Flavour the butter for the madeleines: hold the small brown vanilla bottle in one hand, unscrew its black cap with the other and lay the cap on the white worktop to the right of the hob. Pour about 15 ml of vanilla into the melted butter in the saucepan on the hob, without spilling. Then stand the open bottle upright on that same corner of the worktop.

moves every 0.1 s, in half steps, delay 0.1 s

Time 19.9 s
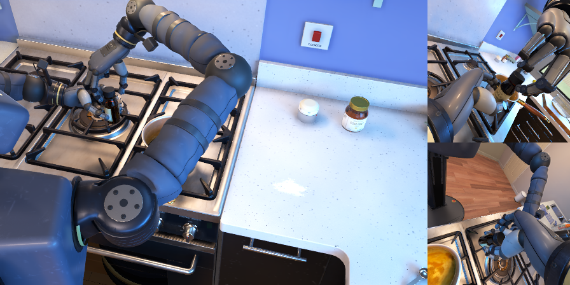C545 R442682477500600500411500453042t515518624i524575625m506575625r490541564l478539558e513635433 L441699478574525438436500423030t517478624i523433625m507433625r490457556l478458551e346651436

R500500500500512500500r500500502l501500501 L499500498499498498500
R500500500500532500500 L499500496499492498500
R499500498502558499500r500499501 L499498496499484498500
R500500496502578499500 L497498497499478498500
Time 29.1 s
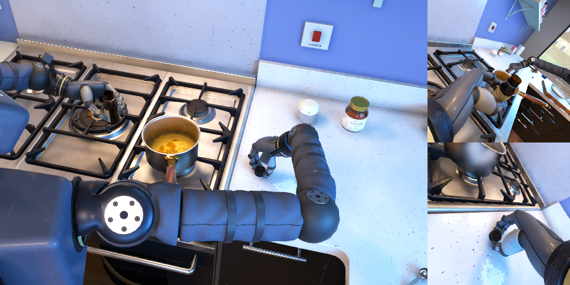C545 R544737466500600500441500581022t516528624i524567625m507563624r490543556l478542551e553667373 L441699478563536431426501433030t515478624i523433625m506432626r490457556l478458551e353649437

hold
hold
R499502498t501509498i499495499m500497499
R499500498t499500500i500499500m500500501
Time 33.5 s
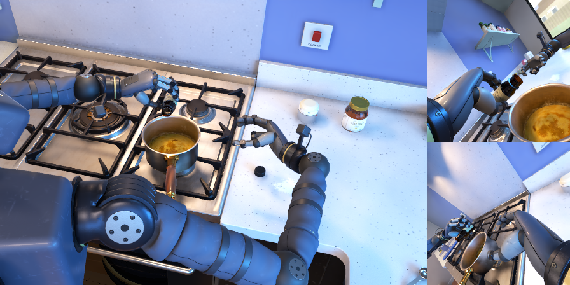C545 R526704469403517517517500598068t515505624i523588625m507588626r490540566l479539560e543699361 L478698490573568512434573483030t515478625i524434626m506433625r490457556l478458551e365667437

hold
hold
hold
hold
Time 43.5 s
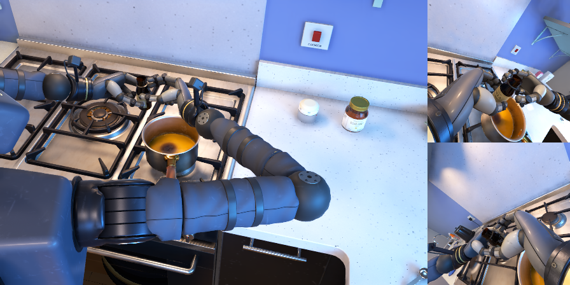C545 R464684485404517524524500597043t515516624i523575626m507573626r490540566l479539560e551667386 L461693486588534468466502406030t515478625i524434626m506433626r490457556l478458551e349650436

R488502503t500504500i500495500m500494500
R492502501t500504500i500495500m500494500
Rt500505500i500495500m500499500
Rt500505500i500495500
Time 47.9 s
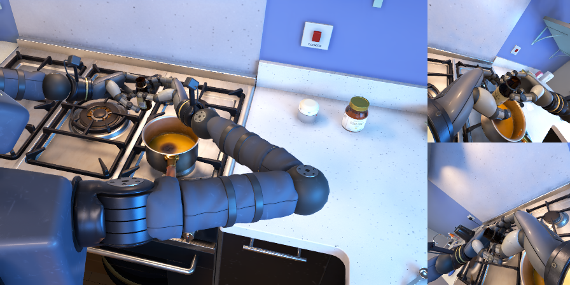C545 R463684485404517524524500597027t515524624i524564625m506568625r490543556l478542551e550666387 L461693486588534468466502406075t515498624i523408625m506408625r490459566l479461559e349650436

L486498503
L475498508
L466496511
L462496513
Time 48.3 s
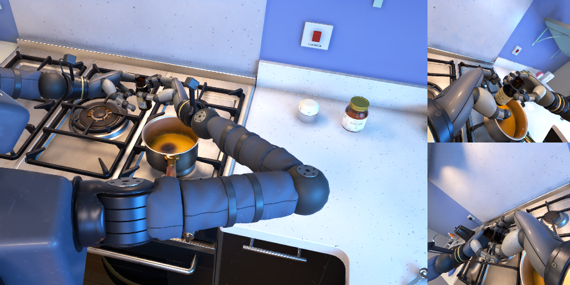C545 R463685485404517524524500597027t515524624i524564625m506568625r490543556l478542551e550666387 L456692488588534468466502406075t515498624i523408625m506408625r490460566l479461559e346648436

L466496511
L476498510
L487498505
hold
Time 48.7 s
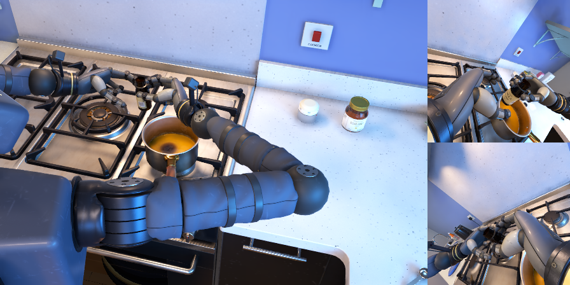C545 R463684485404518524524500597027t515524624i524564625m506568625r490543556l478542551e550666387 L450692490588534468466502406075t515498624i523408625m506408625r490460566l479461559e343646435

hold
hold
hold
hold
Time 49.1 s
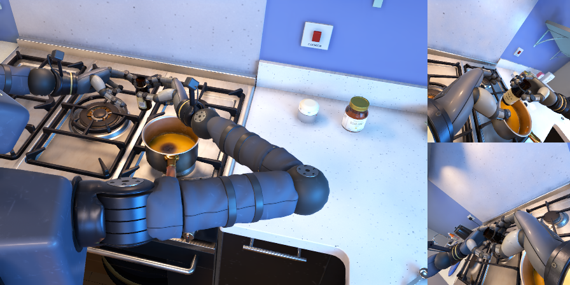C545 R463684485405517524524500597027t515524624i524564625m506568625r490543556l478542551e550666387 L450692490588534468466502406075t515498624i523408625m506408625r490460566l479461559e343646435

hold
hold
hold
hold
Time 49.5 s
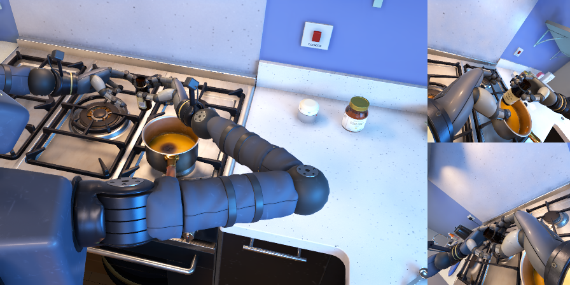C545 R463684485404517524524500597027t515524624i524564625m506568625r490543556l478542551e550666387 L450692490588534468466502406075t515498624i523408625m506408625r490460566l479461559e343646435

Re501490504
hold
R505496496 L496496500
R514502492498500501500 L490494497
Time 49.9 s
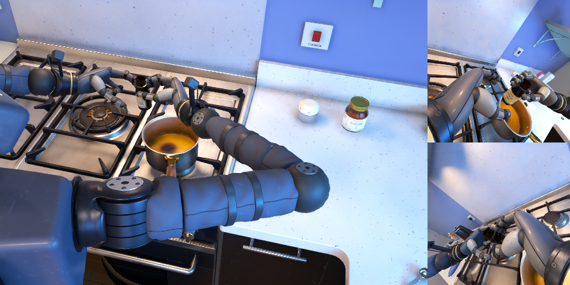C545 R463684485405518524524500597027t515524624i524564625m506568625r490543556l478542551e550664387 L450691490588534468466502406075t515498624i523408625m506408625r490460566l479461559e343646435

R520500490 L488494496
R520500490501500502500 L488496498
R518500491 L487496499
R519500493e503488486 L488494498e487496499
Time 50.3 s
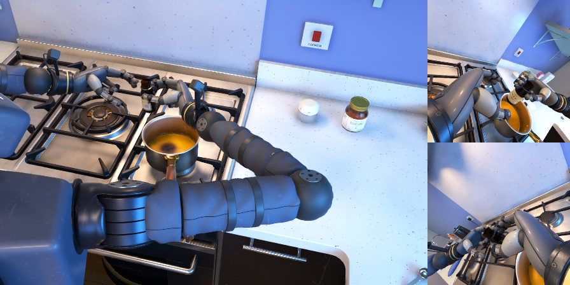C545 R468685483405517525525501597027t515524624i524564625m506568625r490543556l478542551e551667383 L447691489588535468466502406075t515498624i523408625m506408625r490460566l479461559e341646434

R519498493e502466488 L491490499e487490505
R515498490 L488492498e488494503
R516510487499496503500 L487500499e491498499
R529508486499498503500 L485496500e490492495
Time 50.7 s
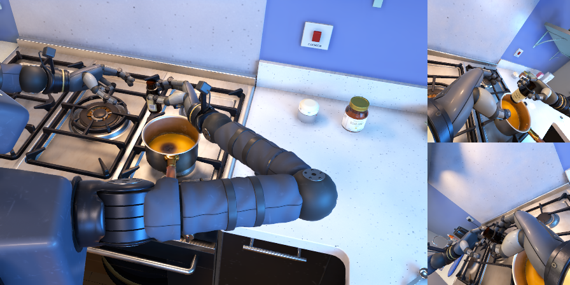C545 R472685481404516524525501597027t515524624i524564625m506568625r490543556l478542551e552661380 L445689489588534468466502406075t515498624i523408625m506408625r490460566l479461559e339645434

R555504476500500504500 L471486497
R578502463500502504500 L457478493
R586502455499502503500e496424458 L447474491
R584502456498500505500e493424466 L450476492
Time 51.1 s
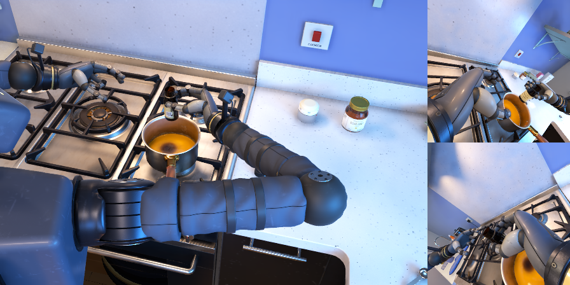C545 R486686475404514526526502596027t515524624i524564625m506568625r490543556l478542551e553650371 L437686488588535469466502406075t515498624i523408625m506408625r490460566l479461559e332640431

R585506460498500505500 L455480496
R589506463500502504500 L462484498
R589508463500502504500 L475490497
R585510460 L486494497
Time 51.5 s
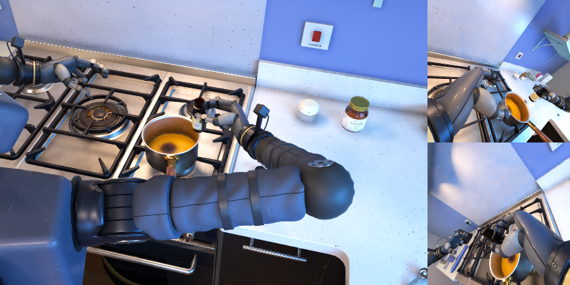C545 R506687466404511527527504596027t515524624i524564625m506568625r490543556l478542551e551638365 L428682488588534469466502406075t515498624i523408625m506408625r490460566l479461559e327636428

R582520461499502503500
R579530465
R575542466501502502500
R571550468
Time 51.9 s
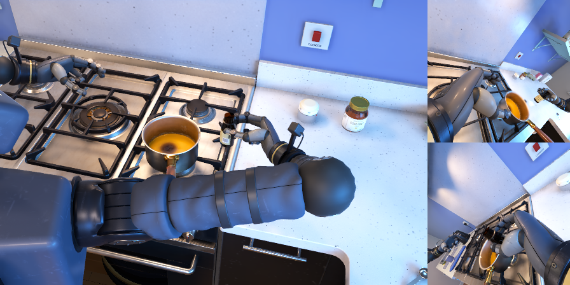C545 R525695457405510528529504596027t515524624i524564625m506568625r490543556l478542551e550637365 L428682487588534468466502406075t515498624i523408625m506408625r490460566l479461559e326636427

R571552468500502500500
R571552468500502500500
R567554469500502500500
R562558471500502500500
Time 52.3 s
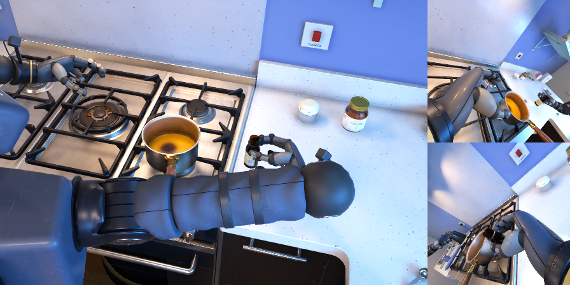C545 R541707450405510530530504595027t515524624i524564625m506568625r490543556l478542551e552644369 L428682487588535468466502406075t515498624i523408625m506408625r490460566l479461559e326636427

R556562474500502500500
R549562478
R538558483
R525550488
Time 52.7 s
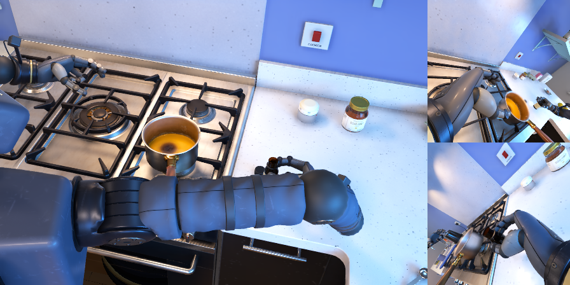C545 R551720446405510530531504595027t515524624i524564625m506568625r490543556l478542551e553656374 L428682487588535468466502406075t515498624i523408625m506408625r490460566l479461559e326636427

R514536492
R507524495
R501514497
R498506501
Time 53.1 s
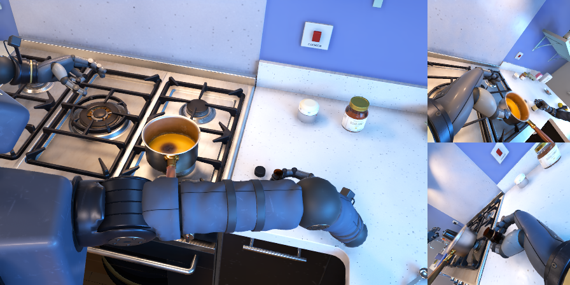C545 R553725445405510530531504595027t515524624i524565625m506568625r490543556l478542551e552662376 L428682487588535468466502406075t515498624i523408625m506408625r490460566l479461559e326636427

hold
hold
hold
hold
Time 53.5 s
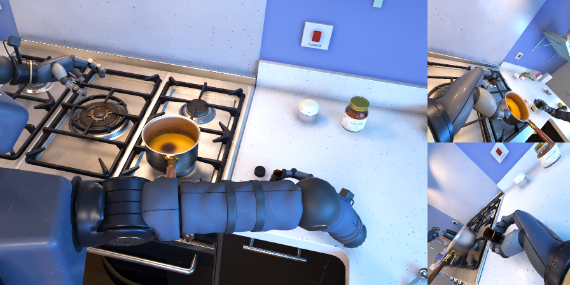C545 R552725445405510530531504595027t516524624i524565625m506568625r490543556l478542551e552662376 L428682487588534468466502406075t515498624i523408625m506408625r490460566l479461559e326636427

hold
hold
hold
hold
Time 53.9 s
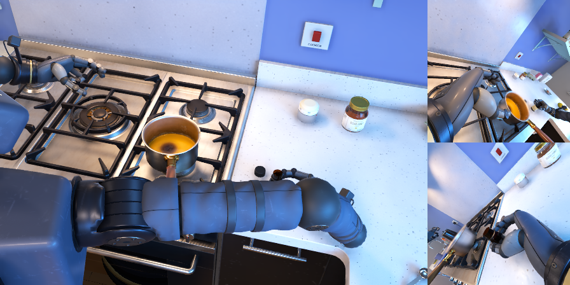C545 R552725445405510530531504595027t516524624i524565625m506568625r490543556l478542551e552662376 L428682487588534468466502406075t515498624i523408625m506408625r490460566l479461559e326636427

hold
hold
R500502500t502515497i498493498m500492498
Rt500504499i500498499m500498499
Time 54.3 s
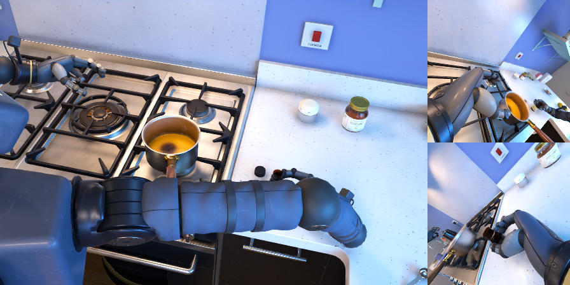C545 R552725445405510530531504595028t516524624i524565625m506568625r490543556l478542551e552662376 L428682487588534468466502406075t515498624i523408625m506408625r490460566l479461559e326636427

Rt500499500i500501500m500501500
Rt500498500i500502500m500502500
Rt500497500i500503500m500504500
Rt500497500i500505500m500505500
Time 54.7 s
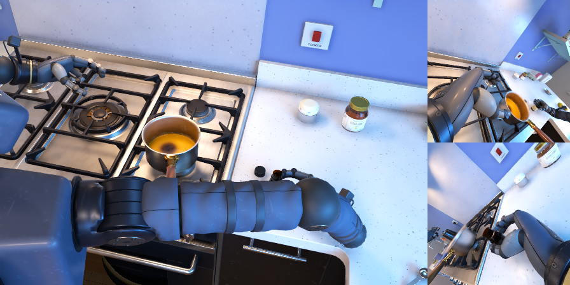C545 R552726445405510530531504595033t516521625i524567625m506571625r490543556l478542551e552662377 L428682487588534468466502406075t515498624i523408625m506408625r490460566l479461559e326636427

Rt499488500i500515500m500512500r500499502l500499501
Rt499482500i500522500m500519500r500498506l501498505
Rt499482500i500522500m500519500r500498504l500498504
Rr500498507l501498506
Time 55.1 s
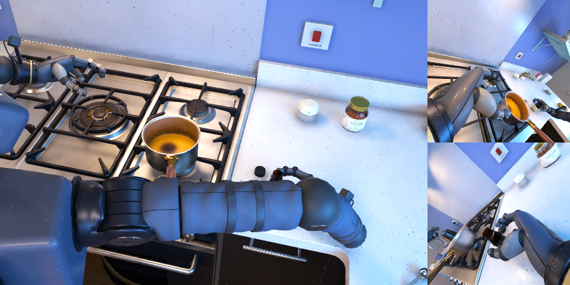C545 R552726445405510530531504595070t515504625i524589626m506589626r490541560l478540554e552662377 L428682487588534468466502406075t515498624i523408625m506408625r490460566l479461559e326636427

hold
Rr500499505l501499504
Rr500500502
Rl500500501
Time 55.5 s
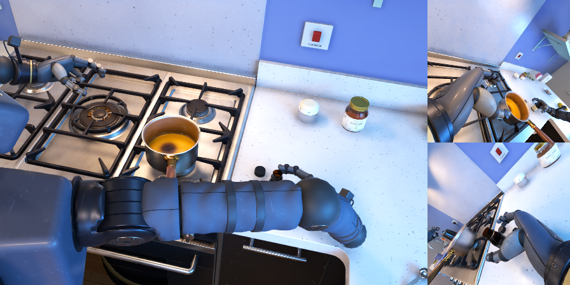C545 R552726445405510530531504595080t515499625i524594625m506595625r490540566l479539559e552662377 L428682487588534468466502406075t515498624i523408625m506408625r490460566l479461559e326636427

hold
hold
R502498499
R504498499
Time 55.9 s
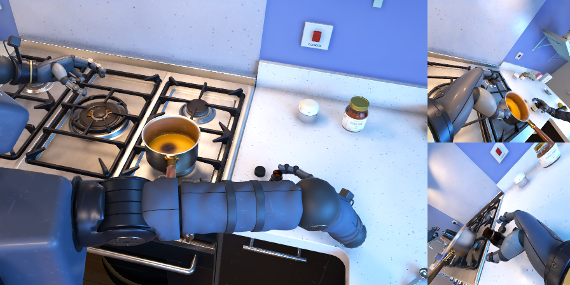C545 R553726445405510530531504595080t515499625i524594625m506595625r490540566l479539559e552662377 L428682487588534468466502406075t515498624i523408625m506408625r490460566l479461559e326636427

R507496497
R515492494
R522488491
R526484490
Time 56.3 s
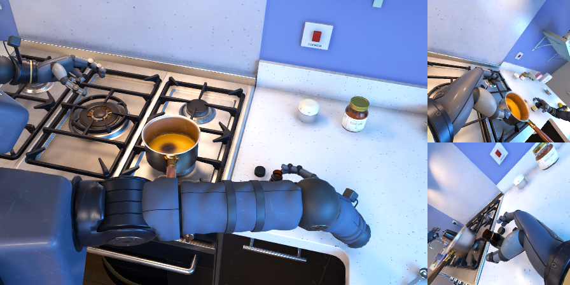C545 R556724444405510530531504595080t515499625i524594625m506595625r490540566l479539559e552662376 L428682487588534468466502406075t515498624i523408625m506408625r490460566l479461559e326636427

R528476489
R527460492
R523444493
R519428493
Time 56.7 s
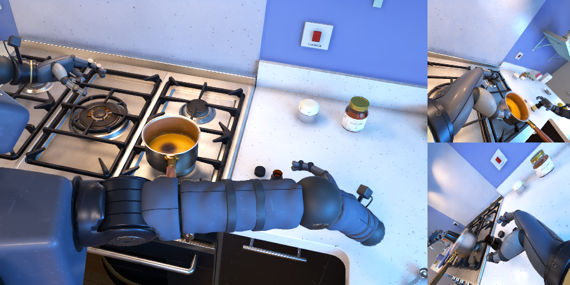C545 R562714442405510530531504595080t515499625i524594625m506595625r490540566l479539559e553658375 L428682487588534468466502406075t515498624i523408625m506408625r490460566l479461559e326636427

R517420493
R513422495
R509434496
R507454497
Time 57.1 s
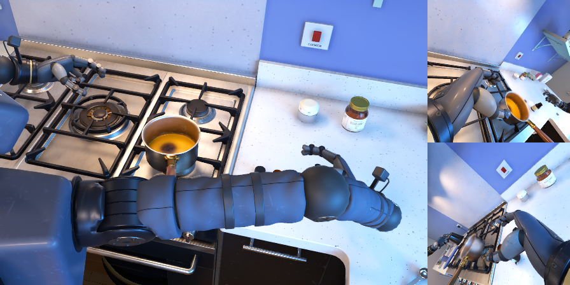C545 R565699441405510530531504595080t515499625i524594625m506595625r490540566l479539559e552647371 L428682487588534468466502406075t515498624i523408625m506408625r490460566l479461559e327636427

R506472498
R503488501
hold
R500500500
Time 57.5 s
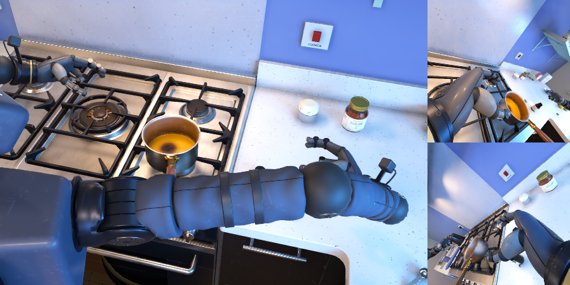C545 R566696441405510530531504595080t515499625i524594625m506595625r490540566l479539559e552645370 L428682487588534468466502406075t515498624i523408625m506408625r490460566l479461559e326636427

hold
hold
hold
hold
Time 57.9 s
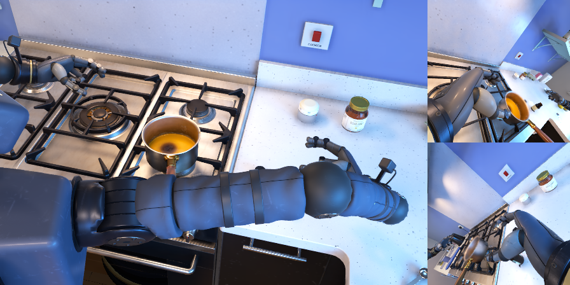C545 R566696441405510530531504595080t515499625i524594625m506595625r490540566l479539559e552645370 L428682487588534468466502406075t515498624i523408625m506408625r490460566l479461559e326636427

hold
hold
hold
hold
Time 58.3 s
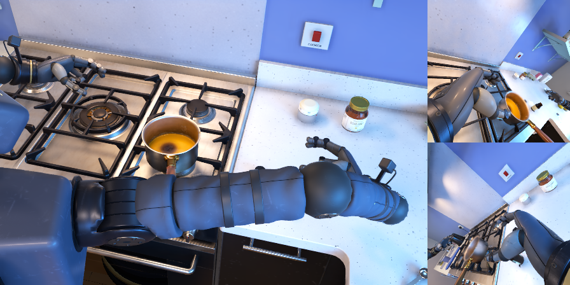C545 R566696441405510530531504595080t515499625i524594625m506595625r490540566l479539559e552645370 L428682487588534468466502406075t515498624i523408625m506408625r490460566l479461559e326636427

hold
hold
hold
hold
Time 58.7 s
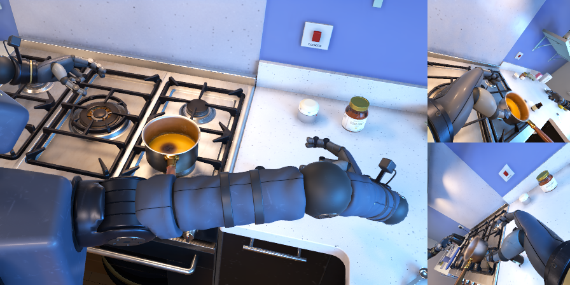C545 R566696441405510530531504595080t515499625i524594625m506595625r490540566l479539559e552645370 L428682487588534468466502406075t515498624i523408625m506408625r490460566l479461559e326636427

hold
hold
hold
hold
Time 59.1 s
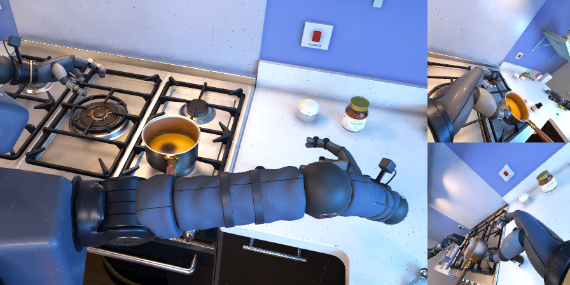C545 R566696441405510530531504595080t515499625i524594625m506595625r490540566l479539559e552645370 L428682487588534468466502406075t515498624i523408625m506408625r490460566l479461559e326636427

done
